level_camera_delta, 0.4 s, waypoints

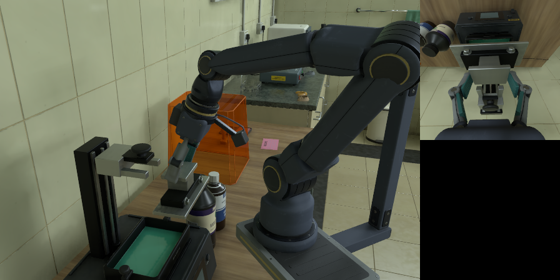R -66 354 689, -33 94 10, -29 0 -96, 72. Camera 730, 0 39 92, 100 1 0

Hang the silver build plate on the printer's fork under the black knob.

R480488508500500501490
